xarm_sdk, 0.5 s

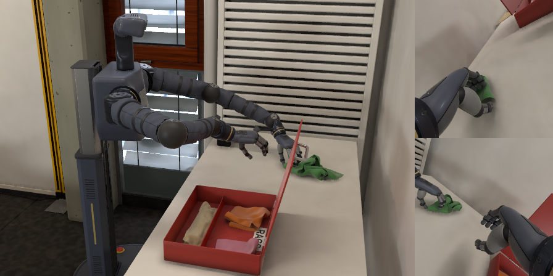R 580 -139 978, 43 14 -89, 90 6 44, 40, tips 15 19 124, 21 74 125, 4 74 125, -13 75 122, -28 77 109. L 734 95 826, 16 -27 -95, -49 82 -31, 43, tips 15 -18 124, 21 -76 125, 4 -76 125, -12 -77 122, -28 -79 109. Base. Camera 482 -1881 1747, -5 92 -38, 100 6 0
right.set_servo_cartesian([579.6, -139.0, 978.3, 153.8, -6.1, 96.6])
right.set_gripper_position(353)
right.move_thumb(14.8, 19.2, 124.2)
right.move_index(21.0, 74.0, 125.2)
right.move_middle(4.0, 74.2, 125.2)
right.move_ring(-12.8, 74.8, 121.9)
right.move_little(-27.9, 76.7, 109.4)
left.set_servo_cartesian([734.1, 95.3, 825.6, -161.9, 0.0, -149.2])
left.set_gripper_position(381)
left.move_thumb(15.4, -17.9, 123.8)
left.move_index(21.0, -76.2, 125.1)
left.move_middle(3.9, -75.7, 124.8)
left.move_ring(-12.3, -77.2, 121.5)
left.move_little(-27.7, -78.8, 109.0)
base.move(0.0, 0.0, 0.0)

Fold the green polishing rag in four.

right.set_servo_cartesian([579.3, -138.8, 978.5, 153.8, -6.1, 96.6])
right.set_gripper_position(351)
right.move_thumb(14.9, 19.1, 124.2)
right.move_index(20.9, 74.1, 125.2)
right.move_little(-27.8, 76.8, 109.4)
left.set_servo_cartesian([734.0, 95.2, 825.5, -161.9, 0.0, -149.2])
left.set_gripper_position(92)
left.move_thumb(15.4, -35.5, 123.8)
left.move_index(21.0, -57.0, 125.3)
left.move_middle(3.9, -59.7, 125.0)
left.move_ring(-12.3, -61.9, 121.6)
left.move_little(-27.9, -62.7, 109.1)
